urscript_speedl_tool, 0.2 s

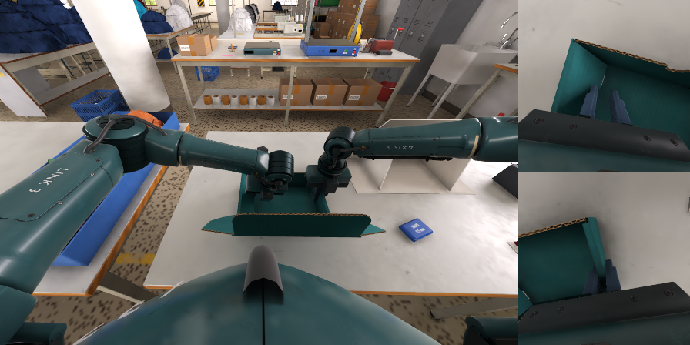R 192 445 335, 1 100 0, 100 -1 -1, 9. L -1 450 352, -22 90 37, 97 21 9, 23. Base. Head 1 45. Camera 1289, 0 71 71, 100 0 0

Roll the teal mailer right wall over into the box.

speedl(in_tool([0.000, 0.000, 0.000, 0.00, 0.00, 0.00]), a=5) # right
rq_move(255) # right
speedl(in_tool([-0.014, -0.026, 0.056, 0.17, 0.05, -0.02]), a=5) # left
rq_move(253) # left
set_base([0.000, 0.000, 0.00])
set_head([0.00, 0.00])
